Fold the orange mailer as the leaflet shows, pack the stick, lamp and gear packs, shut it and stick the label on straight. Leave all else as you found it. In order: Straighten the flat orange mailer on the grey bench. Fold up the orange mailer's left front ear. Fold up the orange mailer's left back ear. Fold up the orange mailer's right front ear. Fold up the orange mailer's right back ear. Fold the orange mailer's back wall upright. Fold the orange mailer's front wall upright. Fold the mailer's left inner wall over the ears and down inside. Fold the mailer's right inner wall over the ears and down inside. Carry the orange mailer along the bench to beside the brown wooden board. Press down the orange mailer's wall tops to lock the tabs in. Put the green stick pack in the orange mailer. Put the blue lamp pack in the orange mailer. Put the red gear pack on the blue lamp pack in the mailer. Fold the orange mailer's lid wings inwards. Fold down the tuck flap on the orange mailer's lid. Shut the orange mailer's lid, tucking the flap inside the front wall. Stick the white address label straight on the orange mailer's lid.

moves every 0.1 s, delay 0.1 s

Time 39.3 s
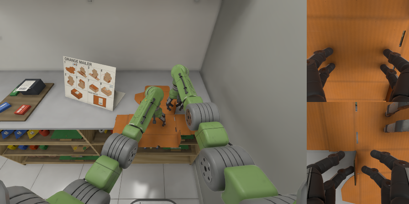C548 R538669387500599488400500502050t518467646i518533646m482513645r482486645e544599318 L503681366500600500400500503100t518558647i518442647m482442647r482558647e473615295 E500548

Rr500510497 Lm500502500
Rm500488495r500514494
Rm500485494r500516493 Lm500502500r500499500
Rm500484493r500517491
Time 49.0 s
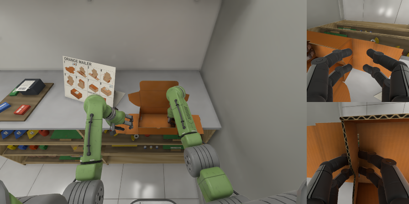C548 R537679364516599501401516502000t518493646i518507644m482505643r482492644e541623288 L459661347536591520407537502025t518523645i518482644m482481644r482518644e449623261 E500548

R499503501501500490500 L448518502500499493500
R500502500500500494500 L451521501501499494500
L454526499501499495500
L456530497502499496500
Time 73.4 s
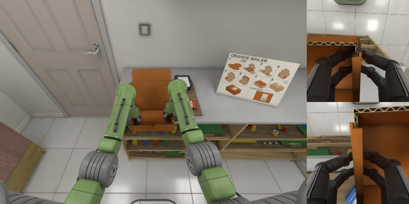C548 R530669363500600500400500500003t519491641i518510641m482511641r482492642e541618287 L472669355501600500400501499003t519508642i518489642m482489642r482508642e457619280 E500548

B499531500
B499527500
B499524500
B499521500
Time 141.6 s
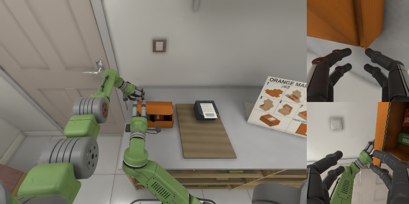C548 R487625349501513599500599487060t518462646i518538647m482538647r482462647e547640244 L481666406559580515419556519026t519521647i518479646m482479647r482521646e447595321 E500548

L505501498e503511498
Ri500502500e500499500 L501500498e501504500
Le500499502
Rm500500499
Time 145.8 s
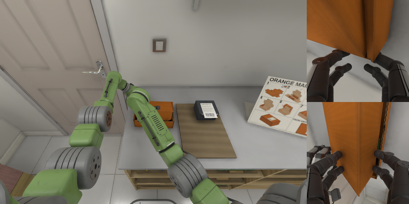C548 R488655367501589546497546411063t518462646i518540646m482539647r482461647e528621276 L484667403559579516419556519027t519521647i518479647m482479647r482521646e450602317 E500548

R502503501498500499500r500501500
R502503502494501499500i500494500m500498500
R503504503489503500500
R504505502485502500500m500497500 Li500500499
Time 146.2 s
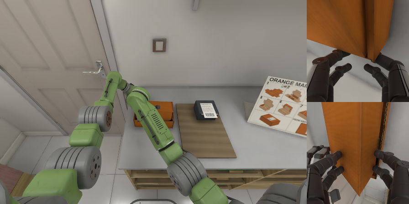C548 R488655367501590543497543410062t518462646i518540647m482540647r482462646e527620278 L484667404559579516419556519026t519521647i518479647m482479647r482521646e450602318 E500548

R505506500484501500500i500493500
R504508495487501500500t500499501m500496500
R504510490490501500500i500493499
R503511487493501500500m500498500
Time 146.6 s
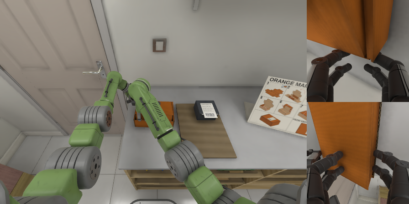C548 R488657366501597524495525403059t518463646i518538647m482538647r482461646e526613285 L485668403559580516419556519027t519521647i518478646m482479647r482521646e450602317 E500548

R502512487495501500500t501499500m500501500
R501515489496500500500i500499500r500503500
R501515492497500499500i500502501r500504500
R501510496498500499500t500501500i500504501
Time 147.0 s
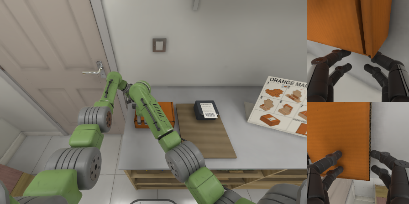C548 R488662361500599517494517402056t519461647i518533646m482537647r482459647e526614284 L484668403558580516419556519027t519521647i518479646m482479647r482521646e450603317 E500548

Ri500504500r500505500 Li500500501
Rt499501500r500506501
Ri500502500r500507501
Rr500507501
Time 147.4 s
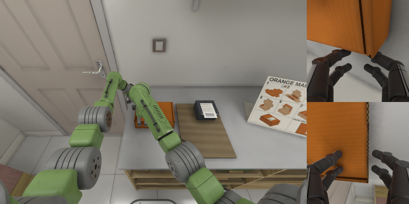C548 R488663361500598517494517402060t518462647i518538647m482537647r482459646e526614284 L484668403558580516419556520027t519521647i518479647m482479647r482521646e450603317 E500548

Rr500508501
hold
Rr500509500
R501505497t500503500i500497500m500497500r500506500 L499498499
R501495497t500509500i500492500m500491500r500509500 L497490500e498498502
R502483498t500512500i500488500m500488500r500512500 L494480501e497495503
R504471499t500513500i500488500m500488500r500512500e498488506 L489471500499500501500e495490502
R507467498499501501500t500506500i500489500m500502500r500512500 L484466497499500502500
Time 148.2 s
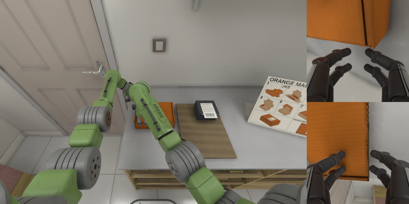C548 R489660360501599516495516401045t518470647i518531647m482531647r482467647e526612284 L483664403559580516419556519027t519521647i518479647m482479647r482521646e449603317 E500548

R513476497498506505500t500506500i500495500r500505500 L477470487497497506500
R519486497497512508500i500496500r500505500 L470476478495494510500
R524494497497514510500t500508498i500490497m500485497r500510497 L469481474494493511500
R526497497497514511500t500520491i500471487m500464487r500529487 L471483475494494511500
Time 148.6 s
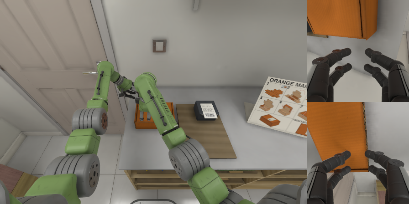C548 R495650359494599513482512402025t518480647i518521647m482531647r482478647e532609283 L471651398549586515413547512027t519521647i518479647m482479647r482521646e446602310 E500548

R527498497496515511500t500499500i500501500m500498500r500501500 L477488480495496509500
R528499497496515510500m500505503r500491504 L484492487497497506500
R527499497496514510500 L492496493
R527499496497514511500r500494502
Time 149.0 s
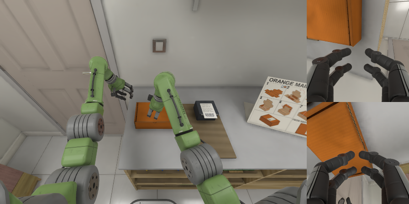C548 R504649358482598511462504408014t518484645i518514644m482518645r482486645e538610281 L461647392538591513408538504027t519521647i518479647m482479647r482521646e445601307 E500548

R527498496497514511500e517507492 Le500497502
R527499496496514510500e515509494 Le500496502
R527499496496514510500e514506493
R527499496497514511500e514507493 Le500497502
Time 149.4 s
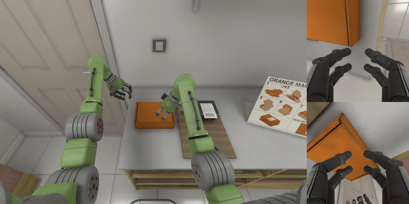C548 R516648357469594512443491418023t518480646i518519646m482520646r482480647e545612276 L461646391538592513407538504027t519521647i518479647m482479647r482521646e445600307 E500548

R526498496497514511500
R526499496496514510500
R526499496496514510500
R527500496497515510500
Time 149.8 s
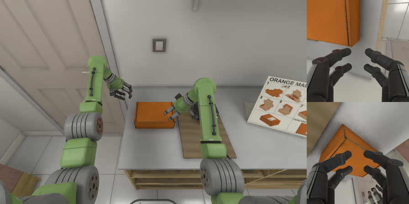C548 R528647356455588516428475435023t518480646i518519646m482520646r482480647e553614271 L461646391538592513407538504027t519521647i518479647m482479647r482521646e445599307 E500548

R527501496497515510500
R526501496497514511500e505500496 Le500503503
R525501495497514511500
R526502495497514510500
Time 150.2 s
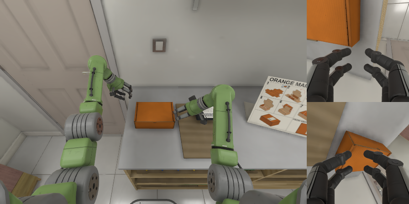C548 R540647355445581523421460454023t518480646i518519646m482520646r482480647e557615266 L461646391538592513407538504027t519521647i518479647m482479647r482521646e445600307 E500548

R526502496497514510500
R525502496496514511500
R526503496496514511500
R526504496497514510500
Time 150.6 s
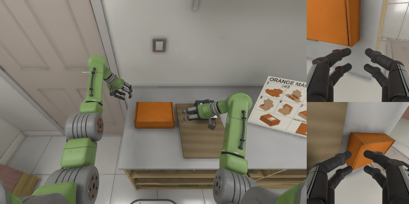C548 R549648353439574530421447471023t518480646i518519646m482520646r482480647e559615263 L461646391538592513407538504027t519521647i518479647m482479647r482521646e445600307 E500548

R525504495497514510500
R525504495497515510500
R525504496497515510500
R525504495497514510500
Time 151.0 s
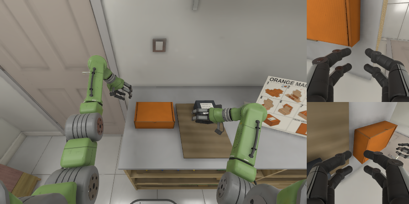C548 R562650352436564542427432493023t518480646i518519646m482520646r482480647e562617260 L461646391538592513407538504027t519521647i518479647m482479647r482521646e445600307 E500548

R525504495497514511500
R525504495496514511500
R525504496496514510500
R525504496497515510500
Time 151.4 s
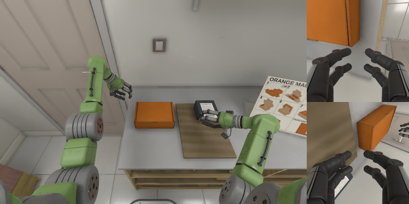C548 R573652351436556553440421512023t518480646i518519646m482520646r482480647e564618258 L461646391538592513407538504027t519521647i518479647m482479647r482521646e445600307 E500548

R524503496497515510500
R524504495497514510500
R525504495497514510500
R523504496497514510500
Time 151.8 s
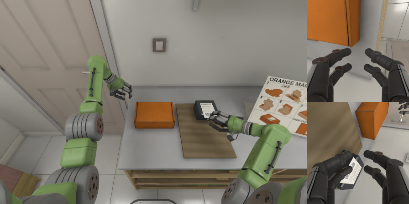C548 R585654349441549564458414527023t518480646i518519646m482520646r482480647e566619256 L461646391538592513407538504027t519521647i518479647m482479647r482521646e445600307 E500548

R517507497498511508500
R511509498499507504500
R505506499499503502500
hold
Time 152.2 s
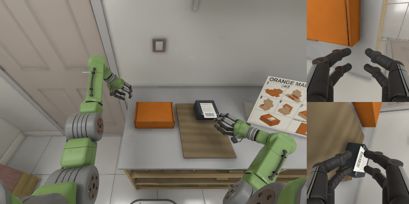C548 R592657349446545571471411535023t518480646i518519646m482520646r482480647e567620256 L461646391538592513407538504027t519521647i518479647m482479647r482521646e445600307 E500548

hold
hold
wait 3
L499500500
hold
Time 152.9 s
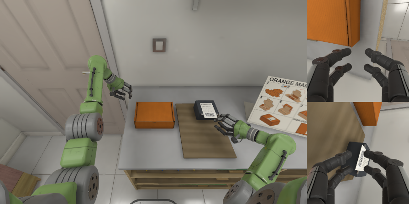C548 R592657349445545570471411535023t518480646i518519646m482520646r482480647e567620256 L461646391538592513407538504027t519521647i518479647m482479647r482521646e445600307 E500548

hold
hold
R496504504 L500499498
R492509509
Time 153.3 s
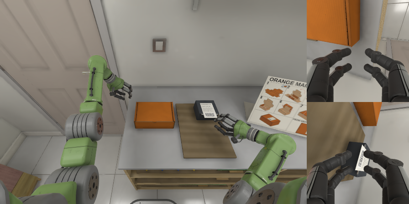C548 R591658350445545570471411535023t518480646i518519646m482520646r482480647e567621256 L461646391538592513407538504027t519521647i518479647m482479647r482521646e445600307 E500548

R491510512
R490509513
R490506512
R491502510
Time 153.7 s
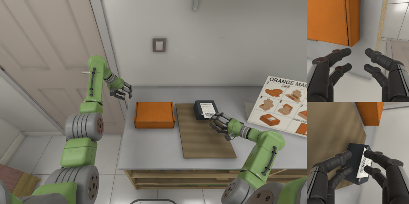C548 R587662355445545570471411535023t518480646i518519646m482520646r482480647e566622258 L461646391538592513407538504027t519521647i518479647m482479647r482521646e445600307 E500548

R492500509
R492500508
hold
R498499500
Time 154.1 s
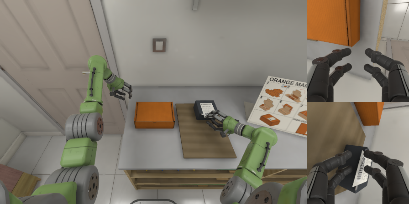C548 R584662359445545570471411535023t518480646i518519646m482520646r482480647e566623259 L461646391538592513407538504027t519521647i518479647m482479647r482521646e445600307 E500548

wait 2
Rt500503500i500498500m500498500r500503500
Rt500505500i500496500m500496500r500505500
Rm500496500r500505500
Rt500505500i500496500m500496500r500505500
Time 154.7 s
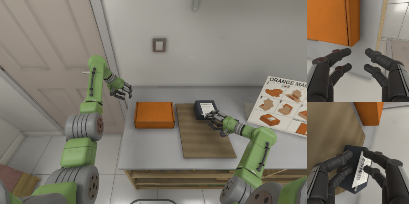C548 R584662359445545570471411535019t518483646i518518646m482518646r482482647e566623259 L461646391538592513407538504027t519521647i518479647m482479647r482521646e445600307 E500548

Rt500505500i500496500m500496500r500505500
Rt500505500i500496500m500496500r500505500
Rt500505500i500496500m500496500r500505500
Rt500505500i500496500m500496500r500505500
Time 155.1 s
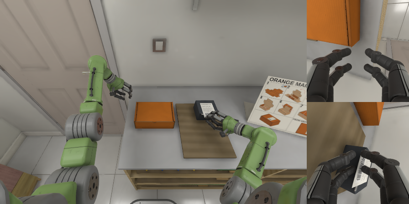C548 R584662359445545570471411535008t518489646i518513646m482514646r482488647e566623259 L461646391538592513407538504027t519521647i518479647m482479647r482521646e445600307 E500548

Rt500505500i500496500m500496500r500505500
Ri500496500m500501500r500505500
Ri500496500m500501500
Ri500498500
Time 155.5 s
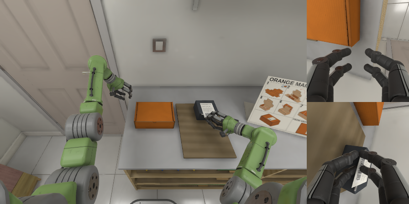C548 R584662359445545571471411535000t518495647i518509647m482512647r482494647e566623259 L461646391538592513407538504027t519521647i518479647m482479647r482521646e445600307 E500548

Rt500508496i500488495m500487495r500512494
R500498500t500520488i500472483m500471484r500528482
R500497500t500523486i500467478m500467480r500533477
R500496499t500514492i500475486m500477488r500525485
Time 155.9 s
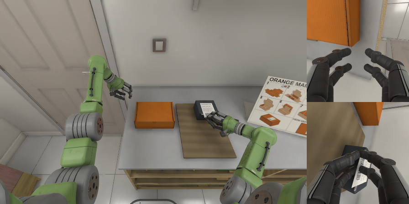C548 R584662359445545570472411535000t518499645i518509646m482508645r482496646e566623259 L461646391538592513407538504027t519521647i518479647m482479647r482521646e445600307 E500548

R500496499t500506496i500486493m500487494r500515492
Rt500499500i500497498m500497499r500504498
Rt500499499i500498498m500498499r500503498
Rt500499499i500498499m500498499
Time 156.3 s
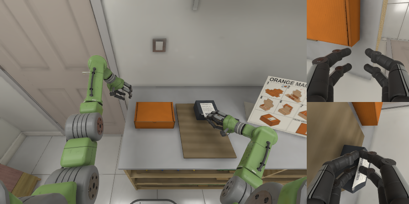C548 R584661359445545570472411535000t518496645i518509646m482509646r482496646e566622259 L461646391538592513407538504027t519521647i518479647m482479647r482521646e445600307 E500548

hold
Rt500501500
Rt500505498i500491496m500491496r500510495
R501495498t500518490i500474485m500473485r500527483
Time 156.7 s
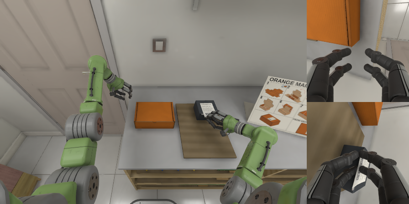C548 R584661359445545570471411535000t518495645i518509646m482509646r482495646e566622259 L461646391538592513407538504027t519521647i518479647m482479647r482521646e445600307 E500548

R501487497t500522486i500469479m500468479r500533477
R502481495t500514492i500478487m500477487r500524485
R503476495t500506496i500488494m500487494r500513493e499497498
R503472494t500499500i500498499m500497499r500503498e500498499
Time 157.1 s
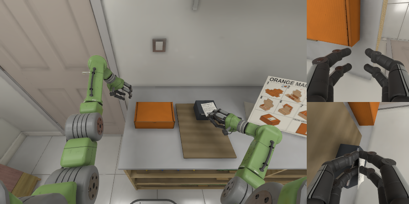C548 R585655358446545571471411535000t518497644i518507645m482508645r482497645e566621258 L461646391538592513407538504027t519521647i518479647m482479647r482521646e445600307 E500548

R504467494t500498500i500501500m500500499r500501499
R505467494m500500499r500501499
R504472494500500500500
R502482495t500512494i500483491m500482491r500518490
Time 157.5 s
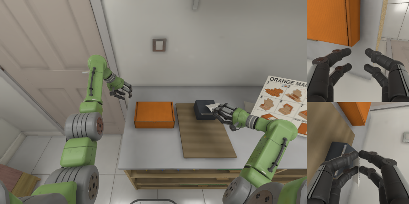C548 R587641356446545571471411535000t518495644i518509645m482510645r482496645e566618257 L461645391538592513407538504027t519521647i518479647m482479647r482521646e445600307 E500548

R500491498t501523485i500467477m500466477r500533475
R500498499t501525482i500464472m500462472r500537470
Rt500518487i500472481m500470480r500529478
Rt500511493i500481489m500479488r500521487
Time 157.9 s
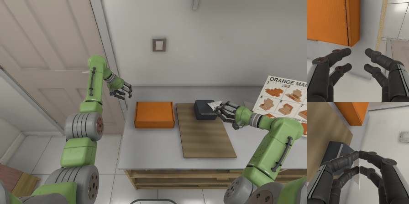C548 R587638355446546571471411535000t519498643i518507644m482508644r482498644e566616257 L461645391538592513407538504027t519521647i518479647m482479647r482521646e445600307 E500548

Rt500504497i500490495m500489494r500511493
Rt500497500i500501500m500499499r500501499
Rt500495501i500504502m500502501r500498501
Ri500504502m500502501
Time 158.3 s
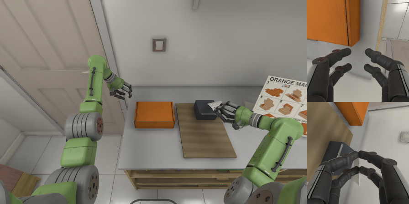C548 R587638355446545571471411535000t518493643i518509644m482509644r482496644e566616257 L461645391538592513407538504027t519521647i518479647m482479647r482521646e445600307 E500548

Rt500505498i500494497m500494497r500506496
Rt500519490i500474484m500476485r500524483
Rt500529482i500461470m500463471r500536469
Rt500525484i500465474m500465474r500534472
